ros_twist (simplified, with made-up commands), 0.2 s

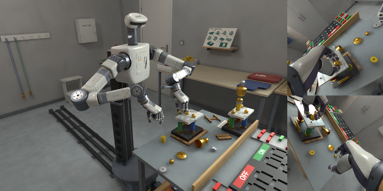R 401 -299 202, 0 0 -100, 96 26 0, 32, tips 15 14 125, 15 79 126, 7 44 74, -10 40 66, -21 39 59. L 480 -93 193, -1 0 -100, -93 36 1, 17, tips 15 -29 124, 24 -62 126, 6 -60 125, -10 -42 56, -22 -42 51. Base. Camera 870 -1145 775, -50 78 -38, 85 53 -3

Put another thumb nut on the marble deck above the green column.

right_twist: {linear: {x: 0.000, y: 0.000, z: 0.000}, angular: {x: 0.00, y: 0.00, z: 0.00}}
right_gripper: {position: 0.032}
right_thumb: {thumb_x: 0.000, thumb_y: 0.000, thumb_z: 0.000}
right_index: {index_x: 0.000, index_y: 0.000, index_z: 0.000}
right_middle: {middle_x: 0.000, middle_y: 0.000, middle_z: 0.000}
right_ring: {ring_x: 0.000, ring_y: 0.000, ring_z: 0.000}
right_little: {little_x: 0.000, little_y: 0.000, little_z: 0.000}
left_twist: {linear: {x: 0.008, y: 0.003, z: -0.001}, angular: {x: 0.00, y: 0.00, z: 0.04}}
left_gripper: {position: 0.002}
left_thumb: {thumb_x: 0.000, thumb_y: 0.000, thumb_z: 0.000}
left_index: {index_x: 0.000, index_y: 0.000, index_z: 0.000}
left_middle: {middle_x: 0.000, middle_y: 0.000, middle_z: 0.000}
left_ring: {ring_x: 0.000, ring_y: 0.000, ring_z: 0.000}
left_little: {little_x: 0.000, little_y: 0.000, little_z: 0.000}
cmd_vel: {linear: {x: 0.000, y: 0.000}, angular: {z: 0.00}}
